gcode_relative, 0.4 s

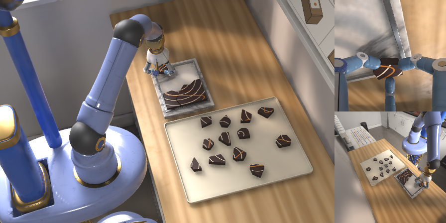R 397 443 879, 7 17 -98, -63 77 9, 34, tips 0 -26 133, 20 12 132, -23 12 132. Base. Camera 118 -1040 2428, 12 63 -77, 96 -28 -8

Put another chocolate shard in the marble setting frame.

G91 G1 X-1.4 Y1.9 Z-12.3 A0.0 B0.0 C0.0 S19.6
